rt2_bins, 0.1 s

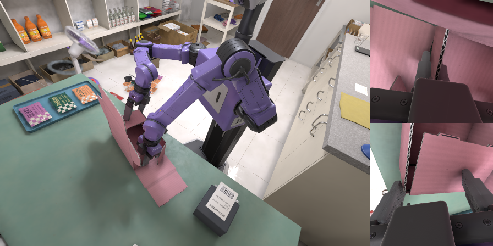R 476 -83 897, 35 8 -93, 76 56 33, 94. L 500 129 818, 26 8 -96, 30 -95 0, 7. Base. Camera 598 493 1502, -39 -54 -74, -88 46 14

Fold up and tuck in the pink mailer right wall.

0 128 130 126 124 135 139 0 128 128 128 128 128 128 255 128 128 128
